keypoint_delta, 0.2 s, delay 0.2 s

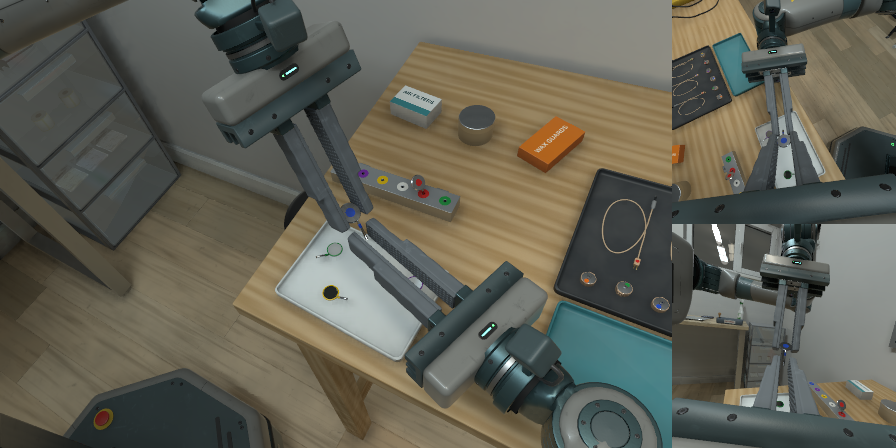R -31 424 280, -64 0 77, 77 0 64, 14. L -48 395 300, 28 90 -34, -76 0 -65, 20. Camera 572, -12 81 58, 99 15 0

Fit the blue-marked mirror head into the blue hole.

R516500480501500501501500501 L498500513515500513485500487
